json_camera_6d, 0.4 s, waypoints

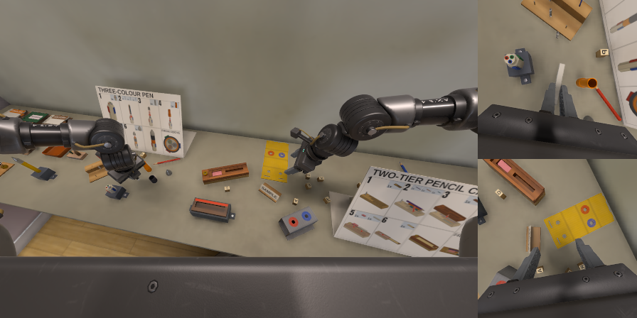R 201 17 610, -27 32 91, 44 -80 41, 69. L -449 68 679, -35 35 87, 56 -67 50, 10. Base. Head 0 54. Camera 660, 0 -59 -81
{"right": {"position": [0.201, 0.017, 0.610], "rotation": [-0.859, -0.506, -0.080, 0.436, -0.803, 0.408], "gripper": 0.069}, "left": {"position": [-0.449, 0.068, 0.679], "rotation": [-0.755, -0.655, -0.037, 0.555, -0.668, 0.496], "gripper": 0.010}, "base": [0.000, 0.000, 0.000], "head": [0.001, 0.941]}

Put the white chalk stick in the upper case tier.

{"right": {"position": [0.280, -0.026, 0.556], "rotation": [-0.733, -0.672, -0.103, 0.618, -0.721, 0.313], "gripper": 0.088}, "left": {"position": [-0.401, 0.055, 0.671], "rotation": [-0.599, -0.785, 0.155, 0.750, -0.483, 0.452], "gripper": 0.009}, "base": [0.000, 0.000, 0.000], "head": [0.001, 0.940]}
